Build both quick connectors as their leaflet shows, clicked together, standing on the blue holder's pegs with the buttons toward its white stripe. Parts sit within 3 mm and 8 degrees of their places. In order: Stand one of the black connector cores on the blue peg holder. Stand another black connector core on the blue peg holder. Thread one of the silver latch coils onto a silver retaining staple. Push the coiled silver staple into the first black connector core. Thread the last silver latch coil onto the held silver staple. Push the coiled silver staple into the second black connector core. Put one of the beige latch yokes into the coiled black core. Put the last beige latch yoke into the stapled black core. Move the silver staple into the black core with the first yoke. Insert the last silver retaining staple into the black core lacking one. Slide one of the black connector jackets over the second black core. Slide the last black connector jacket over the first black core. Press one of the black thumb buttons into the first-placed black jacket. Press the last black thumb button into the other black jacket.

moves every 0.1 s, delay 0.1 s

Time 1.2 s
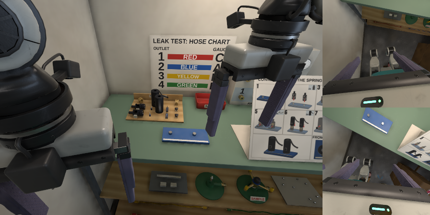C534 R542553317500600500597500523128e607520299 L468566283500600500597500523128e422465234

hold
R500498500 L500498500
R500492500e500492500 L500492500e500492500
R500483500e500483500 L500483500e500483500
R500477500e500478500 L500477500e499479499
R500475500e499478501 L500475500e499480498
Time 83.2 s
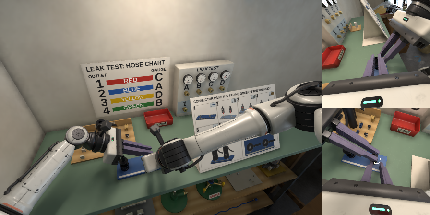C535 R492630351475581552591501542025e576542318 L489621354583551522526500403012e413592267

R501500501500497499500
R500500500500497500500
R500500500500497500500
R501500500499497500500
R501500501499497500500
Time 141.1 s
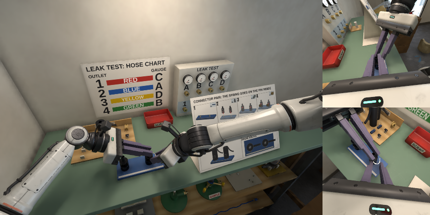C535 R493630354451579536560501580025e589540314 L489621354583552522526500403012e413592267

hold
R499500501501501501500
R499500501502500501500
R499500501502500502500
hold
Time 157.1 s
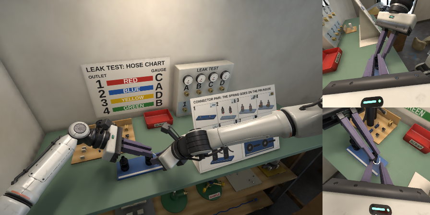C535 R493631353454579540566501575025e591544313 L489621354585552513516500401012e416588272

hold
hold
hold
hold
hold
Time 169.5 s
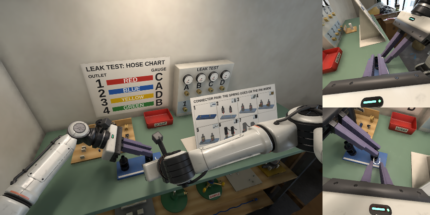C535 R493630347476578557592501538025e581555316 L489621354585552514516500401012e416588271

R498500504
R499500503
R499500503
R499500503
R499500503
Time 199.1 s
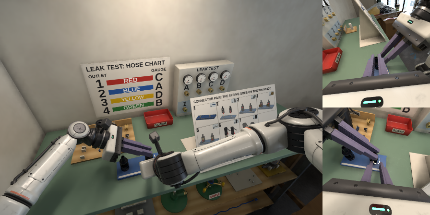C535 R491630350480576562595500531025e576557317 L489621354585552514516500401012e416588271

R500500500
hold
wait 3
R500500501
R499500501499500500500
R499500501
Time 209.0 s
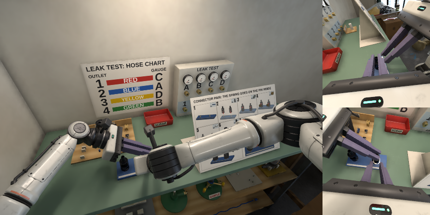C535 R490624346483579559596501526025e573553318 L489621354585551514516500401012e416588271

R500502500503500501500
R499502500503500501500
R499502502504500501500
R500501504506500501500
R500501504507500502500
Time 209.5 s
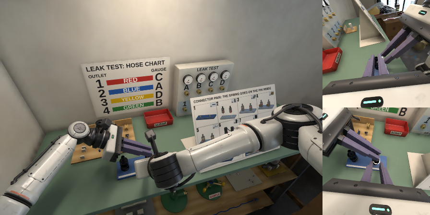C535 R489625347482573565596501527025e573556318 L489621354585552514516500401012e416588271

R500502504506500502500
R500501503504500501500
hold
hold
hold
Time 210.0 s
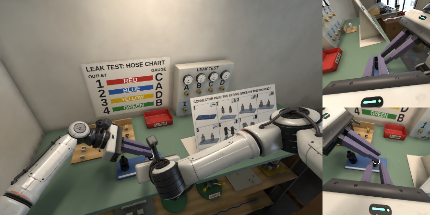C535 R489625348480569570596501527025e573557317 L489621354585551514516500401012e416588271

hold
hold
R501499501
hold
hold
R502499501
hold
R502498501
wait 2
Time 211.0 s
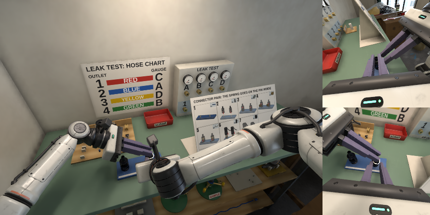C535 R489625348479569570596501527025e574557317 L489621354585552514516500401012e416588271

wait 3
R502500500
hold
hold
R502500499
hold
hold
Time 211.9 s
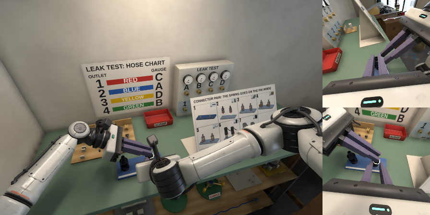C535 R489625348480569570596501527025e574557317 L489621354585552514516500401012e416588271

R502500500
hold
hold
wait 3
R502500500
hold
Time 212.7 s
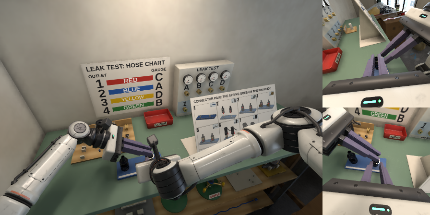C535 R489625348479569570596501527025e574557317 L489621354585551514516500401012e416588271

hold
R502501500
R501502500
hold
R501502500
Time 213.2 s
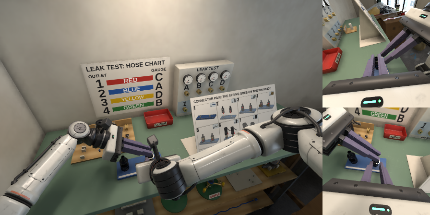C535 R489625348480569570596501527025e573557317 L489621354585551514516500401012e416588271

R501502500
hold
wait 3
R500501500
hold
R499501499
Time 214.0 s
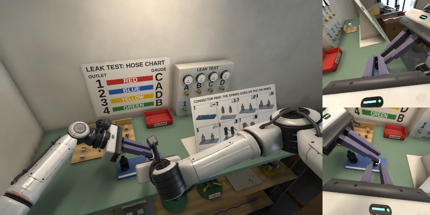C535 R489625348480569570596501527025e573557317 L489621354585551514516500401012e416588271

R499500498
R499500496
R500500495
R501500495
R501500495
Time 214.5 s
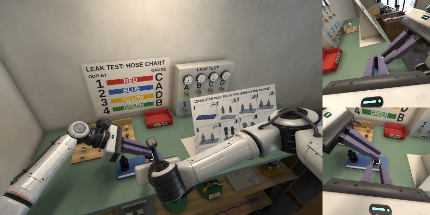C535 R489625346480569570596501527025e573558317 L489621354585552514516500401012e416588271

R500500496
hold
hold
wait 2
R500500503
R499500505
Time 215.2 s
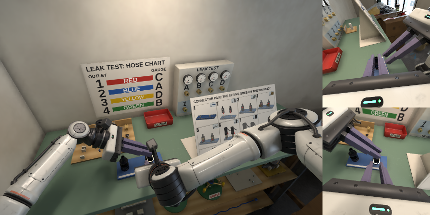C535 R489625345480569570596501527025e573558317 L489621354585552514516500401012e416588271

R498499505
R498499505
R499499504
R500499503
R500499502
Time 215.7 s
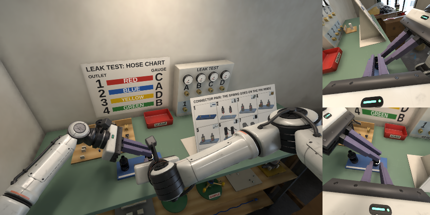C535 R489625348480569570596501527025e572557317 L489621354585552514516500401012e416588271

R500499501
R501499501
R501499500
hold
hold
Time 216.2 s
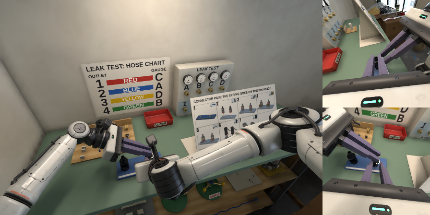C535 R489625348480569570596501527025e573557317 L489621354585552514516500401012e416588271

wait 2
R500500499
hold
R500500499
hold
R500500499
hold
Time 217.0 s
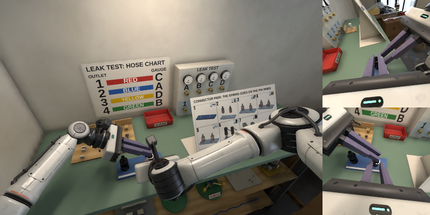C535 R489625348480569570596501527025e573557317 L489621354585552513516500401012e416588271

hold
hold
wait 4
R500501500
hold
R499501498
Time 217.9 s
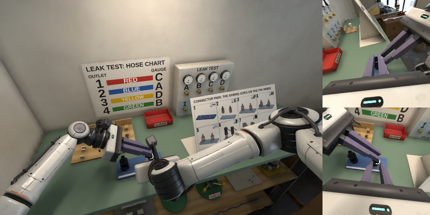C535 R489625348480569570596501527025e573557317 L489621354585552514516500401012e416588271

R500501495
R501501492
R502501491
R502501490
R503503491
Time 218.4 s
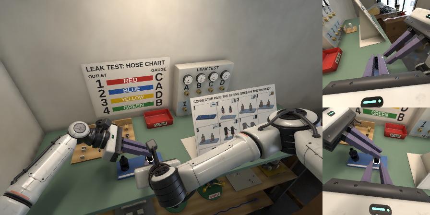C535 R490625344480569570596501527025e572558317 L489621354585552514516500401012e416588271

R504505492
R505508496
R506510501500499500500
R505509505
R503507508501499500500
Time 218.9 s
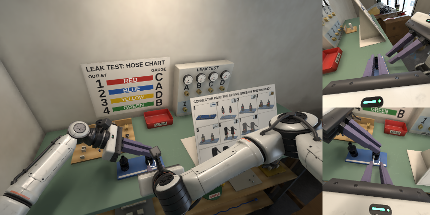C535 R492629343479569570596501528025e574560316 L489621354585552514516500401012e416588271

R501504511
R499501512500499500500
R498500511
R498500508500499500500
R498500505
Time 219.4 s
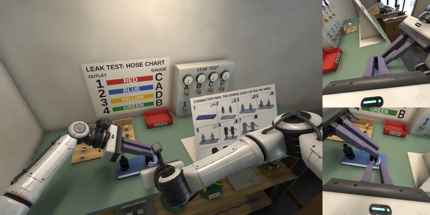C535 R492631348479568570596501529025e575559316 L489621354585552514516500401012e416588271

R499500504
R499500503
R499499502
R499499501
hold
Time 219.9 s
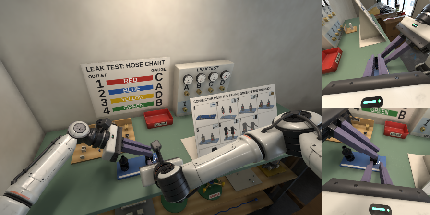C535 R491630350478568570596500529025e575559316 L489621354585552514516500401012e416588271

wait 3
R500500500500502500500
R500500500499504500500
R499500500499504500500
R500500500500504500500
R500500500500503500500
